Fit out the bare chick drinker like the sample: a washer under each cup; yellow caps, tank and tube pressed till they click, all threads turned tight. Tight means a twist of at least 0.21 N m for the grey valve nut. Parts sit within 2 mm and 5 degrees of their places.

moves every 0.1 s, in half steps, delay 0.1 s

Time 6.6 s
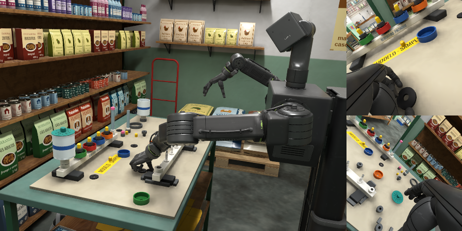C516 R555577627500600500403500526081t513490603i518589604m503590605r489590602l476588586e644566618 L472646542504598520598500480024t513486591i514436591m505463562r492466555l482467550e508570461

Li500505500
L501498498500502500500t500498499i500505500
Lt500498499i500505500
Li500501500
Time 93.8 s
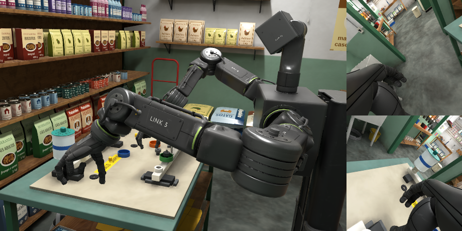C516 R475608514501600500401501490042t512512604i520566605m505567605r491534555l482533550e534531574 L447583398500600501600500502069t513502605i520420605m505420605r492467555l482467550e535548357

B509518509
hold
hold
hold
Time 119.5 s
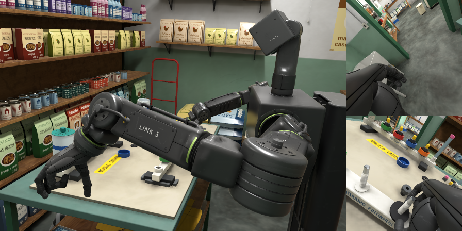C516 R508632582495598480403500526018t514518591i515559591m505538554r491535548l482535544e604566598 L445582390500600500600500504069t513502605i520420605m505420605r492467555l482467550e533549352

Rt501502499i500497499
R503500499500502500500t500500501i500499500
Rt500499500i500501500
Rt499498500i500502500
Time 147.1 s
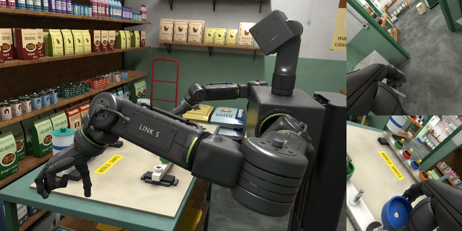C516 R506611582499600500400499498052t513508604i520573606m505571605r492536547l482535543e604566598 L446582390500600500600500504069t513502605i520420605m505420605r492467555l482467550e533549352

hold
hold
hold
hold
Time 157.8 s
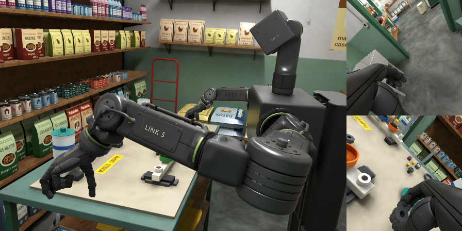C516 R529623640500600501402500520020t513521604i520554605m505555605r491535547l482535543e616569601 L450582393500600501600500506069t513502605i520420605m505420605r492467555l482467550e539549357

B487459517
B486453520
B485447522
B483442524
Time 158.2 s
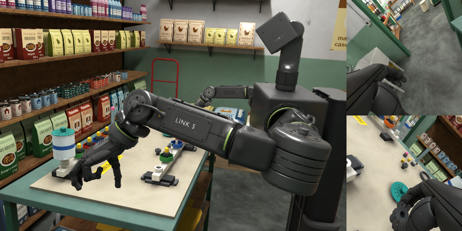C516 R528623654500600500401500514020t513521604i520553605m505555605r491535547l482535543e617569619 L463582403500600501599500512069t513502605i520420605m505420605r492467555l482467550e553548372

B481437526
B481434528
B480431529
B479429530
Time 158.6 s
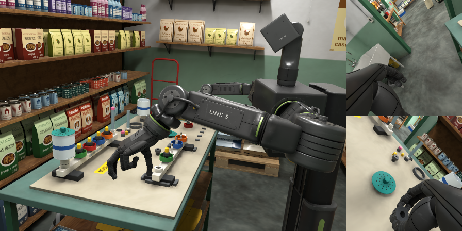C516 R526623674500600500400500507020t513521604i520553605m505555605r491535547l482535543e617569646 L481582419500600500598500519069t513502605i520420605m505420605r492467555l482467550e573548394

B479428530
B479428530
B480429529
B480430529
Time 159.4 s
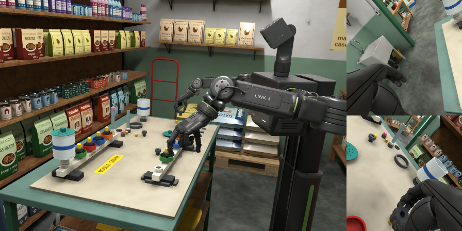C516 R516623715500600500400500490020t513521604i520553605m505555605r491535547l482535543e610569702 L512582456500600500594500535069t513502605i520420605m505420605r492467555l482467550e608548446

B486452520
B487458518
B489465515
B492473511
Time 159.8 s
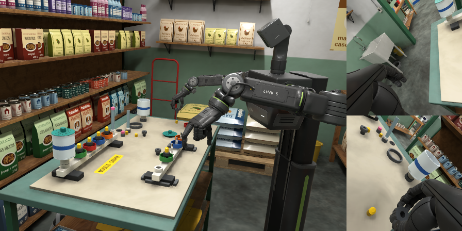C516 R511623728500600500401500485020t513521604i520553605m505555605r491535547l482535543e606569719 L521582469500600500592500540069t513502605i520420605m505420605r492467555l482467550e617548464

B494481508
B496488505
hold
hold
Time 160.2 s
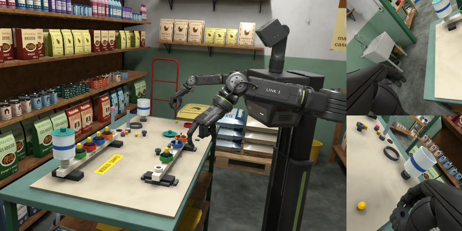C516 R509623732500600500401500484020t513521604i520553605m505555605r491535547l482535543e604569725 L524582472500600500591500542069t513502605i520420605m505420605r492467555l482467550e620549470

hold
hold
hold
Rt500512497r500501500
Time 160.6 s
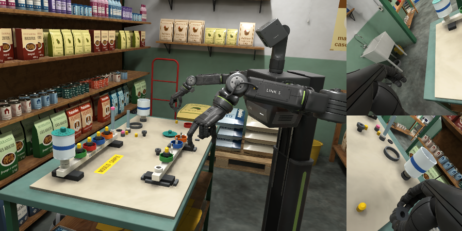C516 R509623731500600500401500484020t513521604i520553605m505555605r491535547l482535543e604569724 L524582472500600500591500541069t513502605i520420605m505420605r492467555l482467550e620548469

hold
hold
hold
R497496486500488500500
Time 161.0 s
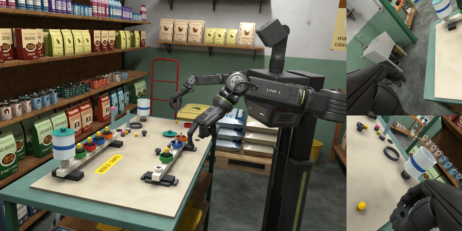C516 R509623731500600500401500484020t512521604i520553605m505555605r491536547l482535543e604569724 L524582472500600500591500541069t513502605i520420605m505420605r492467555l482467550e620548469

R494494470500472500500
R487492446500452500500
R482490424500434500500
R477488405500420500500
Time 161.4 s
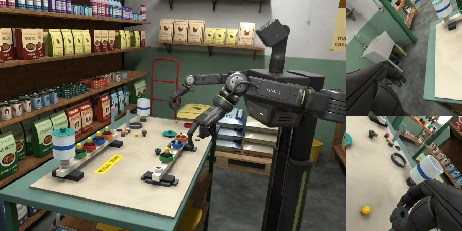C516 R508622724500600500407500463020t512521604i520553605m505555605r491536547l482535543e601568725 L524582472500600500591500541069t513502605i520420605m505420605r492467555l482467550e620548469

R476486390500410500500
R478484380500406500500
R479482372498404499500
R480480368498404499500
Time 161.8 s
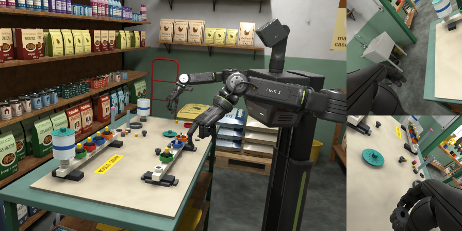C516 R503620706500600501436501423020t512521604i520553605m505555605r491536547l482535543e589565724 L524582472500600500591500541069t513502605i520420605m505420605r492467555l482467550e620548469

R484480363498406499500
R489482361498410499500
R492482360498414499500
R496482359498420499500e403464456
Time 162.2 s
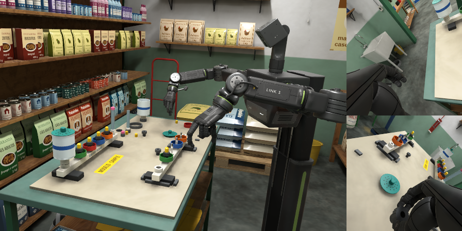C516 R501618684500600501482501402020t512521604i520553605m505555605r491536547l482535543e574560719 L524582472500600500591500541069t513502605i520420605m505420605r492467555l482467550e620548469

R500482361498426499500e407466451
R507482361500432500500e411464446
R508482362500438500500e414468441
R512480363500444500500
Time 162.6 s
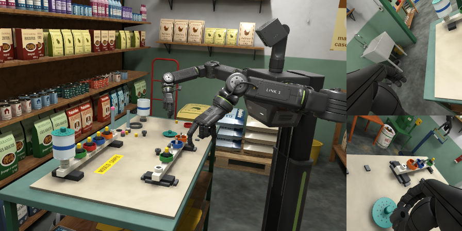C516 R501615662500600501522501402020t512521604i520553605m505555605r491536547l482535543e559555711 L524582472500600500591500541069t513502605i520420605m505420605r492467555l482467550e620549469

R517482363498448499500
R520482364498452499500
R527484364498458499500e431482428
R530482366497464501500e436478426
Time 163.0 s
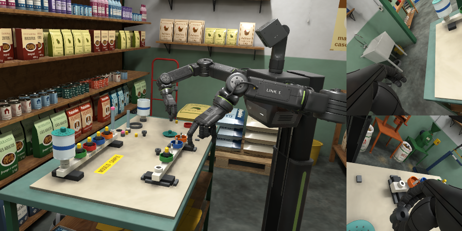C516 R503612640500600501548500412020t512521604i520553605m505555605r491536547l482535543e547551701 L524582472500600500591500541069t513502605i520420605m505420605r492467555l482467550e620549469

R535482366499468502500e442478424
R537482366499474502500e448480424
R540482370498478499500e451482421
R541486377498484499500e457486423
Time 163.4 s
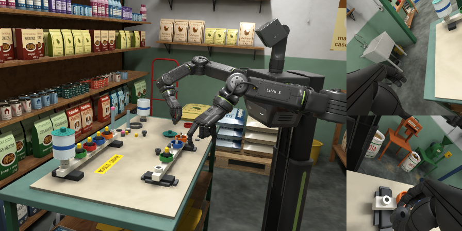C516 R508609618500600501562501421020t512521604i520553605m505555605r491536547l482535543e538547689 L524582472500600500591500541069t513502605i520420605m505420605r492467555l482467550e620549469

R541492387498488499500e464488428
R534504412
R526516439
R515518467
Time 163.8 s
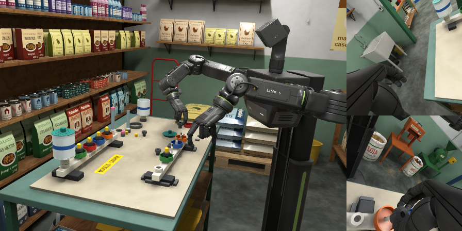C516 R514610602500600501566500425020t512521604i520553605m505555605r491536547l482535543e533546678 L524582472500600500591500541069t513502605i520420605m505420605r492467555l482467550e620549469

hold
hold
hold
hold
hold
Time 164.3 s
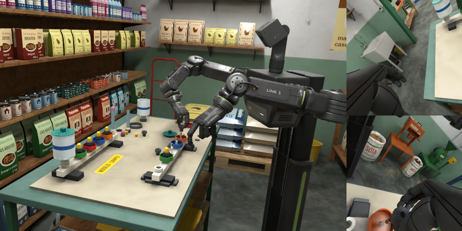C516 R515611600500600500566500425020t512521604i520553605m505555605r491536547l482535543e532547677 L524582472500600500591500541069t513502605i520420605m505420605r492467555l482467550e620549469

hold
R502500505
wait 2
R500498504
hold
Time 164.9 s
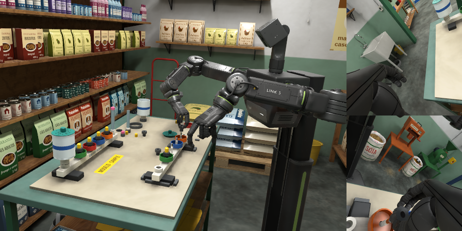C516 R515611600500600500566500425020t512521604i520553605m505555605r491536547l482535543e532547678 L524582472500600500591500541069t513502605i520420605m505420605r492467555l482467550e620549469

R501498503
hold
R503500503
R502504505
R502508505
R502510505
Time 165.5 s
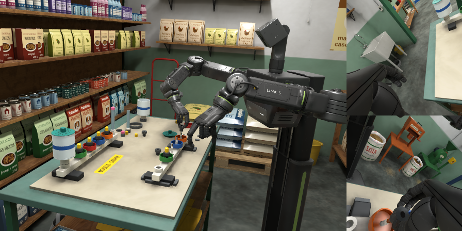C516 R515612601500600500566500425020t512521604i520553605m505555605r491536547l482535543e532547678 L524582472500600500591500541069t513502605i520420605m505420605r492467555l482467550e620549469

R503512503t502512498
R503514503
R501514503
R501514503
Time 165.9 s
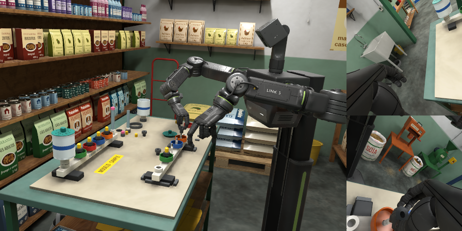C516 R515614601500600500566500425020t513521605i520553605m505555605r491536547l482535543e532549678 L524582472500600500591500541069t513502605i520420605m505420605r492467555l482467550e620549469

R502514501
R502514501
R502514501
R501514503
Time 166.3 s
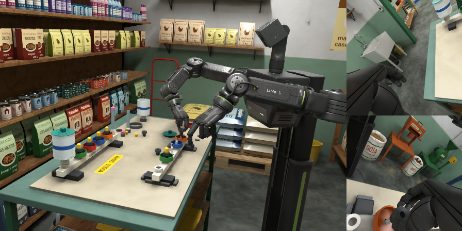C516 R515616601500600500566500425020t513521605i520553605m505555605r491536547l482535543e532550678 L524582472500600500591500541069t513502605i520420605m505420605r492467555l482467550e620549469

R503514503
R503514503
R502514501
R502516501e497502492
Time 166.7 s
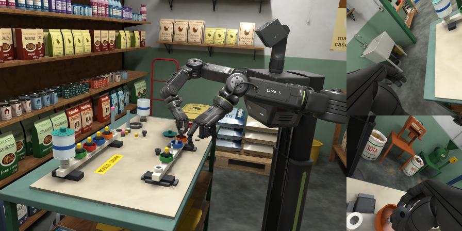C516 R515619601500600500566500425020t513521605i520553605m505555605r491536547l482535543e532551677 L524582472500600500591500541069t513502605i520420605m505420605r492467555l482467550e620549469

R502516501
R501514503
R503510503
R503506503
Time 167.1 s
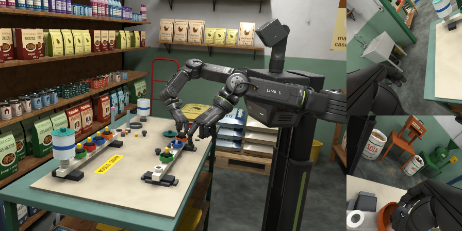C516 R514621601500600500566500425020t513521605i520553605m505555605r491536547l482535543e531552677 L524582472500600500591500541069t513502605i520420605m505420605r492467555l482467550e620549469

Rt500512496
hold
R502498501
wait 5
R502502501500546500500t501515496i499494498m501493498
R502506501501592503500t502521493i499490497m500490496
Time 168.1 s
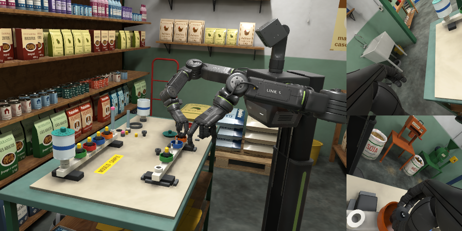C516 R514621601500600500565500424020t512521604i520553605m505554605r491536547l482535543e532552677 L524582472500600500591500541069t513502605i520420605m505420605r492467555l482467550e620548469

R502506501501624503500t502522493e535466561
R502504501499628502500t502522493
R500504500496616500500m500489496e520414497
R500502500496596500500e513402471
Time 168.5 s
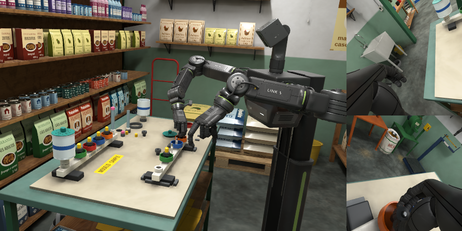C516 R515622601499600502508502400018t511522604i521552605m505555605r491536547l482535543e536543684 L524582472500600500591500542069t513502605i520420605m505420605r492467555l482467550e620549469

R504502501496576499500e508436475
R504504501496564499500
R504504501498562499500
R502504501500580500500t505522493
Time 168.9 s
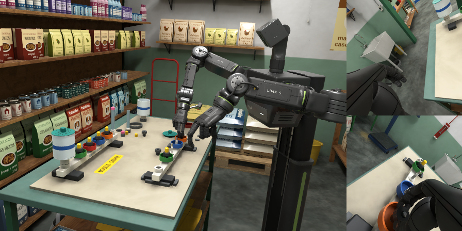C516 R515622600500600501465501406018t510522604i521551605m506555605r491536547l482535543e537537683 L524582471500600500591500541069t513502605i520420605m505420605r492467555l482467550e620548469

R499502502499608502500e484574509
R497502501499634502500t508522493i498492497
R497502501497648503500e459548433
R498502499497654503500e453508390
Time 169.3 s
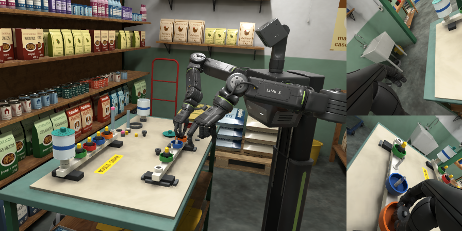C516 R514622600501600502419502441018t511523604i521552605m506556605r491536547l482535543e534547681 L524582472500600500591500541069t513502605i520420605m505420605r492467555l482467550e620548469

R500502500499654504500e458456347
R500502500501652503500e476416317
R499502502503652503500e501398303
R500502504504654501500e524404305
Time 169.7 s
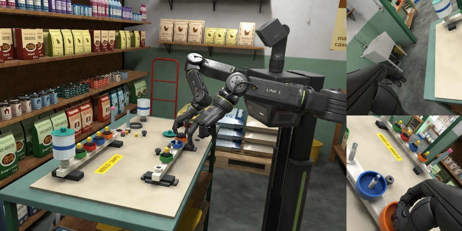C516 R514622600502600499402502521018t512523604i520553605m506556605r491536547l482535543e529537656 L524582472500600500591500541069t513502605i520420605m505420605r492467555l482467550e620548469

R500502504503654503500t506520493i498489496m499487495e534428329
R500500504503654503500e536456357
R500500504501654503500e528484389
R501500503500624500500e519498424
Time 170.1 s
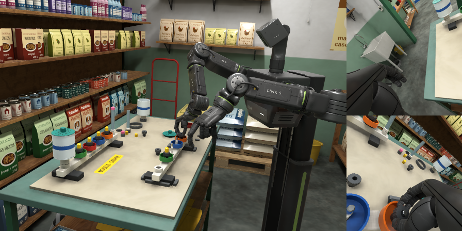C516 R514622601500600500451500587018t515523604i521553605m505554604r491536547l482535543e534527633 L524582472500600500591500542069t513502605i520420605m505420605r492467555l482467550e620548469

R500500500500578500500t501521493m500490497
R500500500500536500500
hold
hold
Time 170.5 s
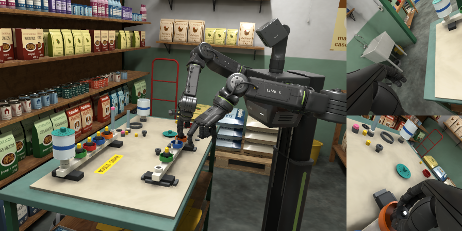C516 R513622601500600500493500600018t514523604i521553605m505555605r491536547l482535543e536527628 L524582472500600500591500541069t513502605i520420605m505420605r492467555l482467550e620548469

R502502501
Rt502515496i498492498m500492497
R503502503t500504499i499498499m500497499
R505502504500488500500t500499500i500501500m500501500
R504502506500448500500t500499500i500501500m500501500
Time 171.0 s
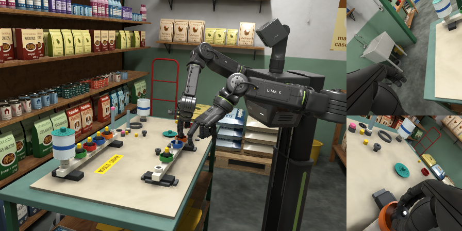C516 R514622601500600500493500600021t514521604i521554605m506556605r491536547l482535543e536527627 L524582472500600500591500541069t513502605i520420605m505420605r492467555l482467550e620548469

R502500505500402500500t500499500i500502500m500502500
R503498503500366500500t500499500i500502500m500503500e504470545
R504498501501350498500t499495500i500507500m500506500r500500501l500500501e483496588
R504498501500344500500t498495500i500507500m500506500r500498503l500499503e471518624
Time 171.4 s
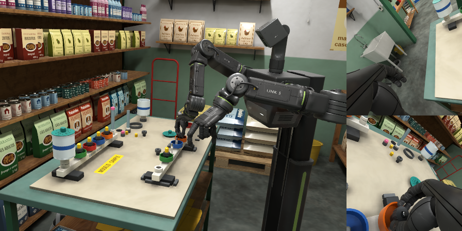C516 R514622601500600501437500577028t515518604i521557605m506559605r491536547l482535543e536523633 L524582471500600500591500541069t513502605i520420605m505420605r492467555l482467550e620548469

R500500500498344499500t498496500r500498505e472530646
R501500498497344501500t499499500i499503500r500499503l501499504e477554671
R504498495497344501500t499501500r500500502l500500503e487584694
R505498498497344501500r500500502e505610710
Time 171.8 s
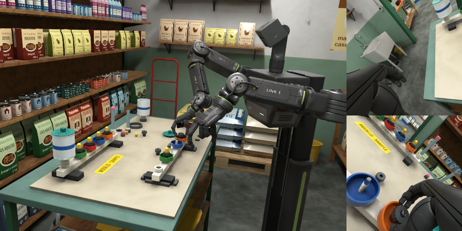C516 R514623600502600500400502502036t513515604i520563605m506564605r491534552l482534547e532530659 L524582472500600500591500541069t513502605i520420605m505420605r492467555l482467550e620548469

R501498503497344501500l500500501e526616694
R500498506499344504500r500500502l500500501e536580645
R500500506497348503500r500500502
R499496502495370502500
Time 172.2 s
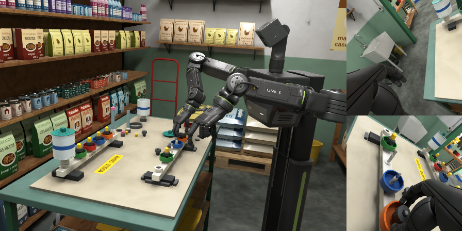C516 R515623601502600503434503425035t513515605i520563605m506564605r492534554l481534549e536543684 L524582472500600500591500541069t513502605i520420605m505420605r492467555l482467550e620548469

R496494500495398502500r500500501e508454490
R493492497494418504500e500506504
R494494498495424502500e496568526
R499498502497404501500
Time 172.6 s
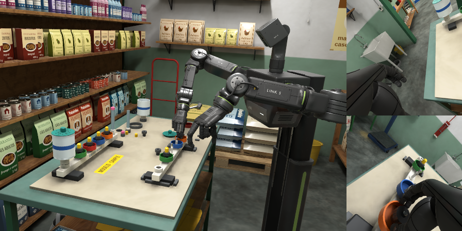C516 R514622600500600502481502402035t513515605i520563605m506564605r492534555l481534549e537541684 L524582471500600500591500541069t513502605i520420605m505420605r492467555l482467550e620548469

R502498505498378499500
R505498504496356499500
R508496501495350496500
R507496498494386498500
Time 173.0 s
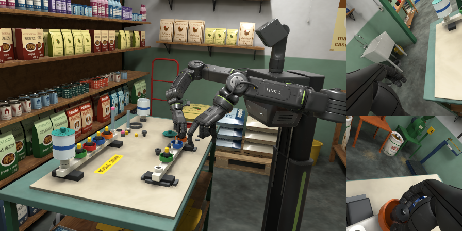C516 R514622601499600501550502413035t513515605i520563605m506564605r492534555l481534549e533557682 L524582472500600500591500541069t513502605i520420605m505420605r492467555l482467550e620548469

R504496500496432499500
R504498501
hold
hold
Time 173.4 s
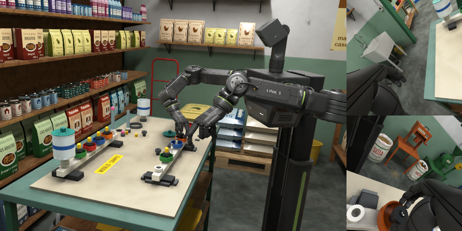C516 R514622600500600500573500432035t513515605i520563605m506564605r492534555l481534549e531560677 L524582472500600500591500541069t513502605i520420605m505420605r492467555l482467550e620548469

hold
R502500501502502501500t500505500i500495500m500495500l501499501
R502500501
Rt500505500i500495500m500495500
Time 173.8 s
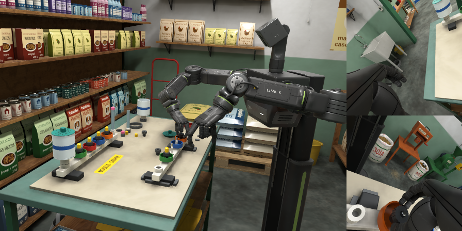C516 R514622600500600500573500431029t513518605i520559605m506560605r492534555l482533550e531560676 L524582472500600500591500541069t513502605i520420605m505420605r492467555l482467550e620548469

Rt500499500i500495500m500495500
R502500501500502500500t500499500i500496500m500495500
R502500501500510500500i500495500m500495500e502492501
R502500501500548500500i500495500m500495500e513484528
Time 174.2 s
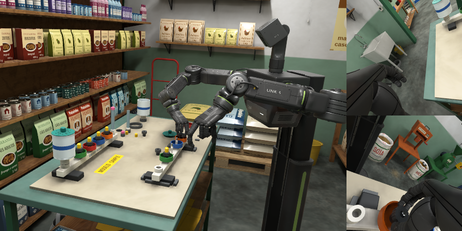C516 R514622600500600500572500430024t513517605i520554605m506554605r492534555l482533550e531560676 L524582472500600500591500541069t513502605i520420605m505420605r492467555l482467550e620548469

R499500502499592502500i500497500m500497500
R499498504499624502500t501509498i500498499m499497498
R499498504499636502500t501517496i499494497m499493496r500500498l500500498e533438553
R499498504497628501500t502523493i498489496m499489494
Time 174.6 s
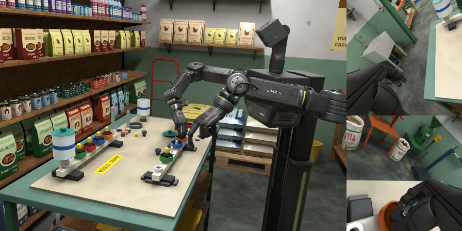C516 R514623600499600503523503403021t513520604i520554605m505554605r492534555l482533549e535554685 L524582472500600500591500541069t513502605i520420605m505420605r492467555l482467550e620549469

R501496503496614500500t502520494m500487495r500500497l501500498e517426506
R504496501496602500500t501519494i498488496l501501498e512476513
R504498501496604500500r500500498e507538520
R501498503497622501500i498489496r500500498l500500498
